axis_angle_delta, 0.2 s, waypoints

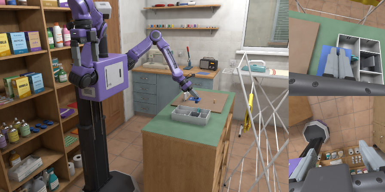R 340 -467 534, 0 0 -100, 0 -100 0, 94. L 569 382 142, 72 2 -69, 2 -100 0, 5. Base. Camera 956 -1131 690, -45 83 -33, 88 47 -2

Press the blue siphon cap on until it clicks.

right position: -0.1 -0.1 -0.1
left position: -2.5 -5.9 -1.0; rotation: 0.01 0.99 0.15 1.0; gripper: 0.0
base: 0.0 0.0 0.0
